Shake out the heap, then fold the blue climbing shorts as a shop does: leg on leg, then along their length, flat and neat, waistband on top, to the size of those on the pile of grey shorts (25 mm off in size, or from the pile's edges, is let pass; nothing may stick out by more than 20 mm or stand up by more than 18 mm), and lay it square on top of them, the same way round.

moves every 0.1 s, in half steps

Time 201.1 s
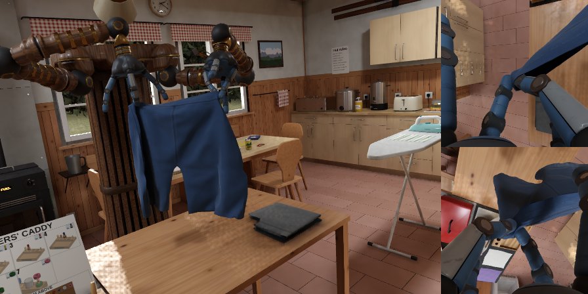C511 R421509563511599493531490406000t500491678i616500677m502511677r384500677e314462543 L502510546489582444402500520000t500506680i624500674m508493682r385500677e535492678

R486498502499504502500 L484498492499504502500
R479498503500508500500 L475498484500506500500
R472500502500512500500 L468498478500510500500
R471500502500512500500 L465498477498510499500
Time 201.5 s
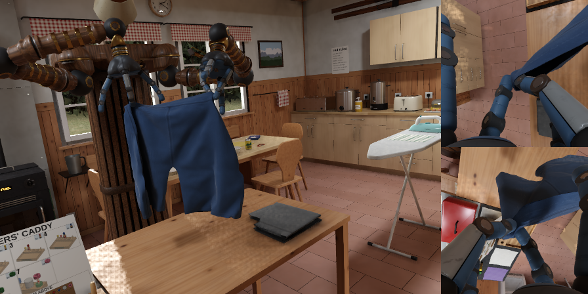C511 R416510563510599492525490404000t500491678i616500677m502511677r384500677e311462543 L496510541485582445403500526000t500506680i624500674m508493682r385500677e533492673

R471500502502512501500 L466498477498508499500e486496469
R472500502502512501500 L466498477500510500500e485490466
R473500505501512503500 L468498478500510500500
R472500502501512503500 L468500478497510501500
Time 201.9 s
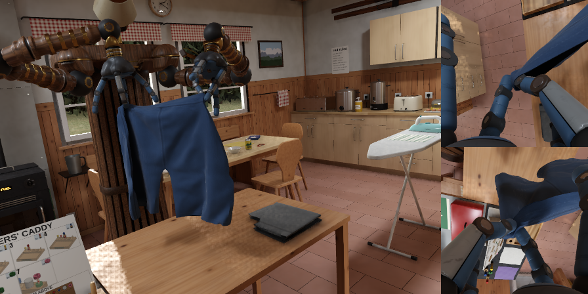C511 R410510563509599492515491402000t500491678i616500677m502511677r384500677e305462544 L489510535481582446405500533000t500506680i624500674m508493682r385500677e530491667

R474500503502512501500 L468500478497510501500
R474502503502512501500 L466500479500510500500
R475500501499512502500 L466500479500508500500
R475500501499512502500 L466500477498508499500
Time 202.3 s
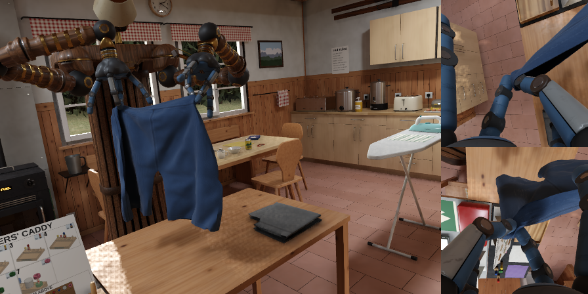C511 R404511562507599492506491401000t500491678i616500677m502511677r384500677e300462546 L481511530478582447408500539000t500506680i624500674m508493682r385500677e527492660

R477500502502514501500e481496507 L468500478498510499500e479494470
R477502502502514501500 L467500480500510500500
R476502504501512503500 L469500481500508500500
R477502502501512503500 L467500480499510502500
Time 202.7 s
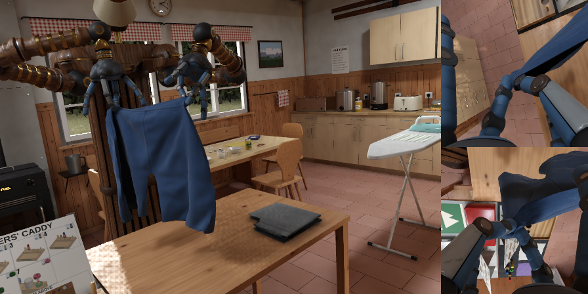C511 R399512562506600492496492400000t500491678i616500677m502511677r384500677e295461548 L474511524474582449411500546000t500506680i624500674m508493682r385500677e523491654

R479500501500512500500 L469500481497510501500
R479502501500512500500 L467502480498510499500
R479502503502512501500 L467502480500508500500
R479502503502512501500 L467500482500508500500e476494471
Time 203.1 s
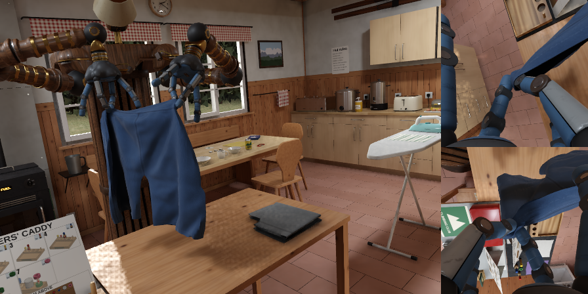C511 R394513561505600492487493401000t500491678i616500677m502511677r384500677e290462549 L466512519470582452415499552000t500506680i624500674m508493682r385500677e518491648

R479502501502512501500 L467500482497510501500e476496471
R481502502501512503500 L469500481497510501500e474498470
R484502501501512503500 L468502483500508500500
R482502500502512501500 L468502483500508500500
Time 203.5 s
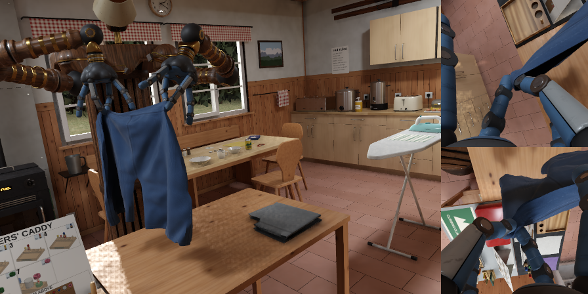C511 R390514561503600493477494403000t500491678i616500677m503511677r384500677e287462551 L459513514466582454419499558000t500506680i624500674m508493682r385500677e513490642

R482502500502512501500 L467502482498508499500
R481502502502512501500 L467504480498508499500
R481502502504512502500 L467502482500510500500
R482504500504512502500 L468502483499508502500
